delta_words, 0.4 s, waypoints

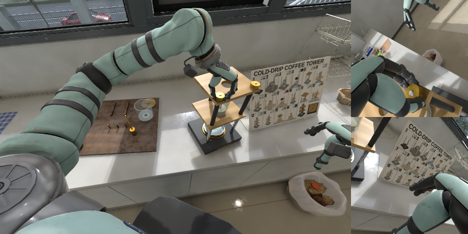R 341 330 161, 0 100 0, 38 0 93, 81, tips 13 -10 103, 18 89 104, 3 90 105. L 126 283 314, 1 100 0, -100 1 8, 19, tips 14 -22 104, 21 -52 105, 5 -54 105. Base. Head 22 45. Camera 1384, -3 77 64, 100 4 0

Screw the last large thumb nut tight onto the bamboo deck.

R away 1 tipaway 0t500500500 L right 1 down 5 away 3 cw 8 close 15t498469486i497514495m499516493 B500500500
